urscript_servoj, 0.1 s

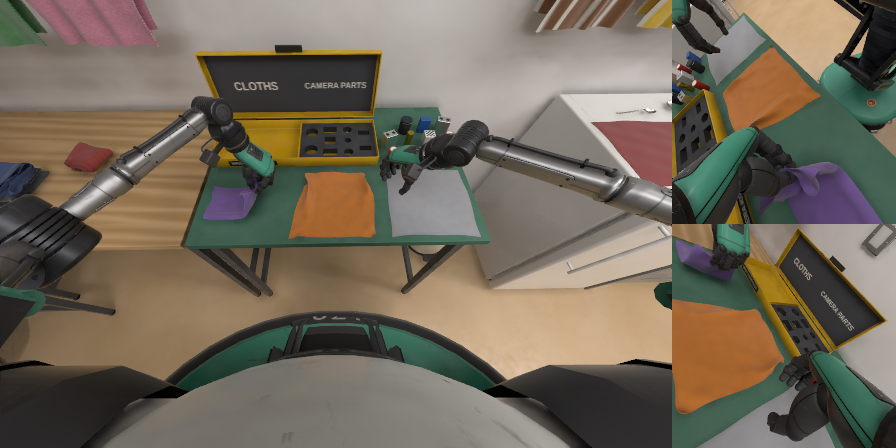R joints 60 58 -77 107 58 -45 19, 486 -157 99, -1 0 -100, 82 57 0, 46, tips 15 16 124, 21 77 125, 4 77 125, -13 77 122, -27 80 110. L joints 52 40 -54 80 71 -83 -60, 497 226 71, 0 38 -92, 0 92 38, 0, tips 15 -39 125, 25 -52 126, 5 -53 126, -13 -47 121, -28 -49 109. Torso joints 327. Base. Head 0 57. Camera 90 0 567, 50 0 -87, 0 -100 0
servoj([1.0524, 1.0160, -1.3494, 1.8732, 1.0105, -0.7878, 0.3402]) # right
rq_move(133) # right
set_thumb([0.015, 0.016, 0.124]) # right
set_index([0.021, 0.077, 0.125]) # right
set_middle([0.004, 0.077, 0.125]) # right
set_ring([-0.013, 0.077, 0.122]) # right
set_little([-0.027, 0.080, 0.110]) # right
servoj([0.8993, 0.6974, -0.9481, 1.3980, 1.2479, -1.4507, -1.0536]) # left
rq_move(255) # left
set_thumb([0.015, -0.039, 0.125]) # left
set_index([0.025, -0.052, 0.126]) # left
set_middle([0.005, -0.053, 0.126]) # left
set_ring([-0.013, -0.047, 0.121]) # left
set_little([-0.028, -0.049, 0.109]) # left
set_torso([0.327])
set_base([0.000, 0.000, 0.0000])
set_head([-0.0017, 0.9983])

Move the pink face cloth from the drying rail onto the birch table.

rq_move(134) # right
set_index([0.021, 0.077, 0.126]) # right
set_middle([0.004, 0.077, 0.126]) # right
set_ring([-0.013, 0.078, 0.122]) # right
set_little([-0.027, 0.080, 0.109]) # right
servoj([0.9243, 0.6313, -1.0097, 1.3822, 1.1526, -1.4694, -0.9805]) # left
set_thumb([0.019, -0.071, 0.110]) # left
set_index([0.019, -0.034, 0.118]) # left
set_middle([0.005, -0.043, 0.121]) # left
set_base([0.000, 0.000, -0.0001])
set_head([0.0013, 0.9976])
